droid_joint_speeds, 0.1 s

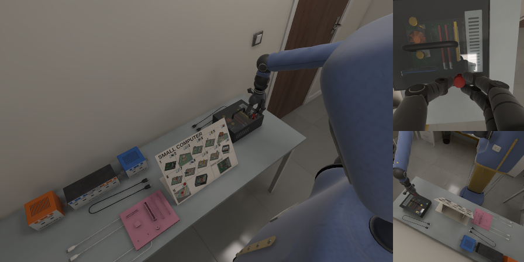R joints 98 72 -123 90 -64 2 -149, 657 -693 132, 0 0 -100, -23 -97 0, 14, tips 0 -20 176, 15 17 178, -15 16 178. Torso joints 850. Base. Camera 135 196 1065, 52 -42 -74, -65 -76 -3

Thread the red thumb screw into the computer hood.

[-0.04, -0.01, 0.00, -0.02, 0.04, 0.00, -0.01, 1.00, 0.000, 0.000, 0.000, 0.000, 0.000, 0.000, 0.000, 0.000, 0.000, 0.000, 0.000, 0.000, 0.00]
